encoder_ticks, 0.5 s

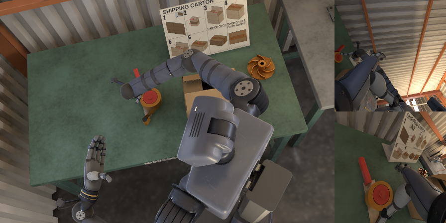R joints 63 21 -92 66 47 -98 142, 572 -223 120, 1 0 -100, 0 -100 0, 96, tips 15 -36 106, 21 130 107, 4 131 108, -12 131 105, -31 125 83. L joints 1 39 4 117 143 -61 46, 385 174 533, -42 -72 55, -79 59 16, 96, tips 15 36 106, 21 -130 107, 4 -131 109, -13 -131 105, -31 -125 84. Torso joints 856. Base. Camera -77 254 1674, 30 -25 -92, -84 -53 -12
2762,2284,1001,2794,2579,937,3660,96,15,-36,106,21,130,107,4,131,108,-12,131,105,-31,125,83,2059,2489,2089,3377,3680,1351,2568,96,15,36,106,21,-130,107,4,-131,109,-13,-131,105,-31,-125,84,856,0,0,2048

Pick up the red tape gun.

2754,2275,1001,2772,2577,948,3651,96,15,-34,109,21,127,109,4,128,111,-12,128,107,-30,123,86,2059,2489,2089,3377,3680,1351,2568,96,15,36,106,21,-129,107,4,-131,109,-13,-131,105,-31,-125,83,856,0,0,2048
